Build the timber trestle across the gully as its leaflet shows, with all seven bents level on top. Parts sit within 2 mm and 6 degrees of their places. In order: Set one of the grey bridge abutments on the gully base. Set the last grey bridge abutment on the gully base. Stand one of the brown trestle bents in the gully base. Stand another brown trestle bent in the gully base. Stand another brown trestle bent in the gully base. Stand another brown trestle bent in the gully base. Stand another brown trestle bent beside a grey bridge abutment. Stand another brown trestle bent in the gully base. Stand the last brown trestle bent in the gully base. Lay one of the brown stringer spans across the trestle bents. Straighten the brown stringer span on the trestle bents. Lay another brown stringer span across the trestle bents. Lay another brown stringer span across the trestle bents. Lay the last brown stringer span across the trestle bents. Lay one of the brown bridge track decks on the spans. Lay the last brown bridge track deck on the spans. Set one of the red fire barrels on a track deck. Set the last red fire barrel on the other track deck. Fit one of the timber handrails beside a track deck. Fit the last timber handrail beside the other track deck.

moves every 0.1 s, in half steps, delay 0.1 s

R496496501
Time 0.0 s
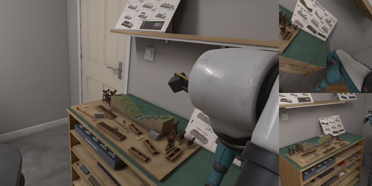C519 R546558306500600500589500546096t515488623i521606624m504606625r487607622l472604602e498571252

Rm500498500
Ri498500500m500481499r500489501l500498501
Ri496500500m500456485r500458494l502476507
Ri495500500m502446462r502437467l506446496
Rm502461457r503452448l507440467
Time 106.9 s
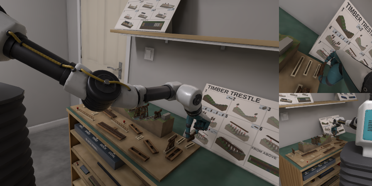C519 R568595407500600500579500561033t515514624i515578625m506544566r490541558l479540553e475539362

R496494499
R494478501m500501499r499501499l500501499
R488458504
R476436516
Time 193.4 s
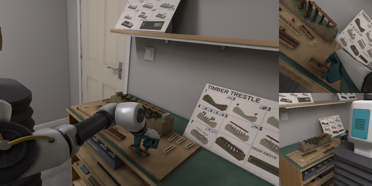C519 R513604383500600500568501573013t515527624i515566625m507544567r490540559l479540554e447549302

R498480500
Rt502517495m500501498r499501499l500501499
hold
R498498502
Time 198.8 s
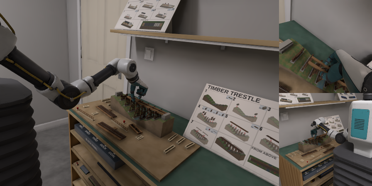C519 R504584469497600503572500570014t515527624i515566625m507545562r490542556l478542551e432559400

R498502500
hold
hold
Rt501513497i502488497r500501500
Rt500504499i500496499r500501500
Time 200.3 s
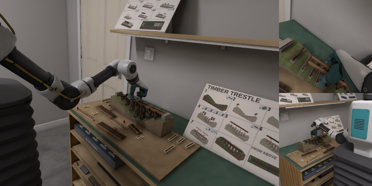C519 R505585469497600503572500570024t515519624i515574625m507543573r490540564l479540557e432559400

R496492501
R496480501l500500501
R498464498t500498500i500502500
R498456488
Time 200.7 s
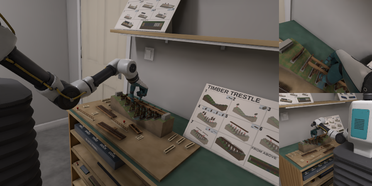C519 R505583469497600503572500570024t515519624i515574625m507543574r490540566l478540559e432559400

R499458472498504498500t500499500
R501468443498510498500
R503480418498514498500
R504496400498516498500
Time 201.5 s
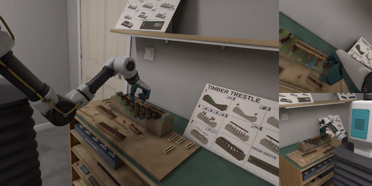C519 R507579442499600502581500558027t515518624i515576625m507543574r490540566l478540559e433568385

R503574429498512498500
R499582456
R499578480500504500500
R499564494
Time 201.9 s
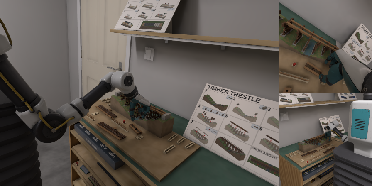C519 R508594429500600500585500553027t515518624i515576625m507543574r490540566l478540559e431575370

R498544498
R498522500
hold
hold
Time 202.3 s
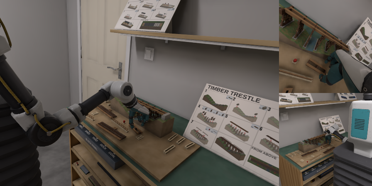C519 R508602429500600500586500552027t515518624i515576625m507543574r490540566l478540559e428577368

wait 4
R498510500t500503500i500497500
R498522500t501509499i501492499m500500498r500500499l501500499
R498532500t500504500i500497500m499500500r500499500l501499500
R498526500500498500500t500498500i500502500m500500501r500500501
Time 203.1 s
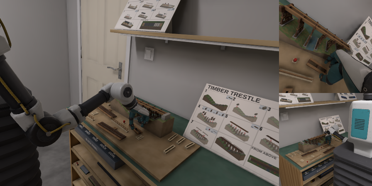C519 R508605429500600500586500552022t515521624i515572625m507543573r490540565l478540559e428577367

R496516499l500500501
hold
hold
R498496500
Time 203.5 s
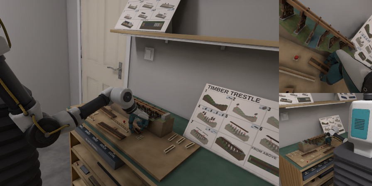C519 R508609429500600500585500552024t515520624i515574625m507543574r490540566l479539560e427577367

Rt500505500i500497500
hold
Ri500497500
Rt500503500i500497500
Rt500503500i500497500
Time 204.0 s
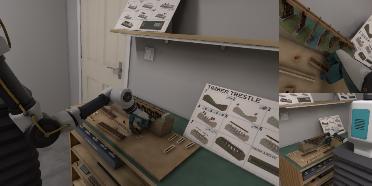C519 R508609429500600500585500552017t515525624i515571625m507543574r490540566l479539560e427577367

Ri500497500
Rt500503500i500497500
Rt500501500i500499500
Rt501508498i501492498m500500498r500500498l500500498
Rt501514496i502486496m500500497r500500497
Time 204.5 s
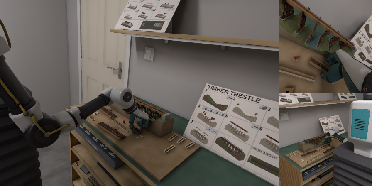C519 R508609429500600500585500552015t515526624i515569625m507543574r490540566l479539560e427577367

R498494500t501515496i502485496m500500497r500500497l501500497
R498486500t501515496i502485496m500500497r500500497
R498476500m500500497r500500497l501501498
R498468500m500500497r500500497l500500498
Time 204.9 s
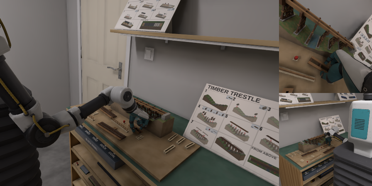C519 R508608429500600500585500552013t515528624i516567625m507543570r490540562l479539556e427577367

R498462500m500500497r500500497l500500498
R498460500
R498466500m500500497r500501497l500501498
R498480500
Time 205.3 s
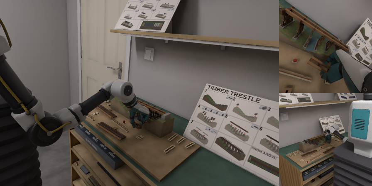C519 R508601429500600500585500552013t515528624i516567625m507543567r490540559l479540554e428576368

Rm500500497l500501498
Rm500501498r499501498
hold
R498494498
R494484491500502500500
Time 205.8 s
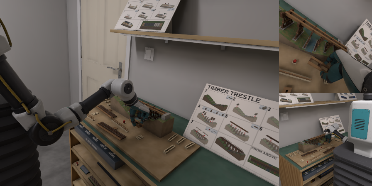C519 R508600429500600500585500552013t515528624i516567625m507544563r490542556l478541552e429576368

R491470479500504500500
R485454460500506500500
R483442444500508500500
R479440434500510500500
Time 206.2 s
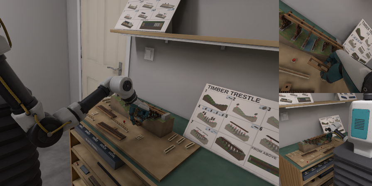C519 R507595425500600500586500550013t515528624i516567625m507544563r490542556l478541552e429577365

R480444436500510500500
R481462448500508502500
R488478463500506502500
R493490481
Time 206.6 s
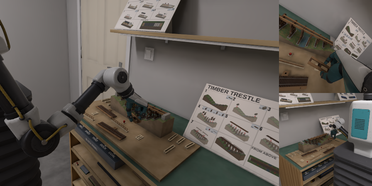C519 R504585413500600501589500545013t515528624i516567625m507544563r490542556l478541552e432577354

hold
hold
R498496502
hold
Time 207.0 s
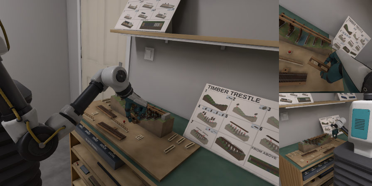C519 R503585410499600501590500544013t515528624i516567625m507544563r490542556l478541552e432577351

Rt502516496m500501499r500501499l500501499
hold
B500500506
B500500517
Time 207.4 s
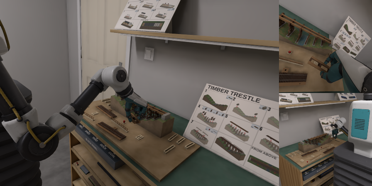C519 R503584411499600501590500544014t515528624i516568625m507545562r490542555l478542551e433577351

B500500530
B500500542
B500500552
B500500561
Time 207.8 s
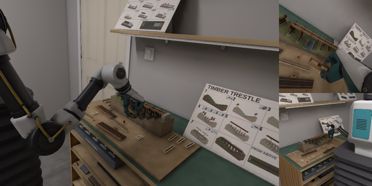C519 R499584424499600501585500552014t516528624i516568625m507545562r490543555l478542551e435577357

B500500569
B500499574
B500499576
B500500577
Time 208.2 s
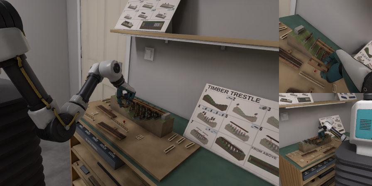C519 R487584451499600500572500569014t516528624i516568625m507545562r490543555l478542551e437577371

B500500576
B500500574
B500500570
B500500562
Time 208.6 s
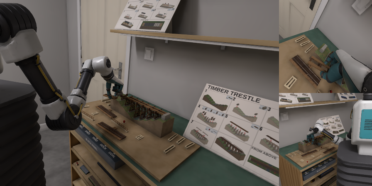C519 R468585476499600500555500583014t516528624i516568625m507545562r490543555l478542551e437577388

B500500553
B500500542
B500500532
B500499518
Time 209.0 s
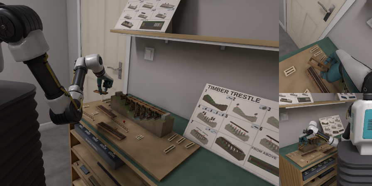C519 R452585490499600500542500591014t516528624i516568625m507545562r490543555l478542551e435577399

hold
hold
hold
hold
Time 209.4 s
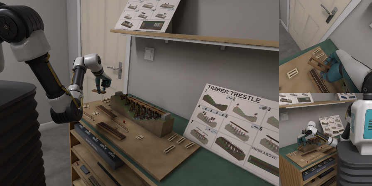C519 R450585492499600500541500591014t516528624i516568625m507545562r490543555l478542551e434577401

hold
hold
R506484497500502500500
R519472495500506500500
R543462491500514500500
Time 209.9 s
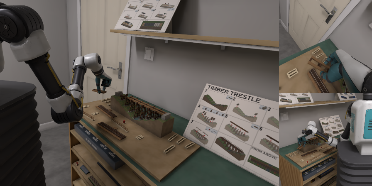C519 R451583492499600500541500591014t516528624i516568625m507545562r490543555l478542551e435577401

R565462485500520502500
R586464482502526502500
R598470478502530502500
R606478479502532502500
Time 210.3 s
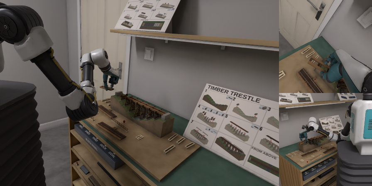C519 R465577489498600501554500584014t516528624i516568625m507545562r490543555l478542551e450571399

R602488479502532502500
R590500481502528502500
R572510484500524500500
R545520491500516500500t503515495i501485496r500501500
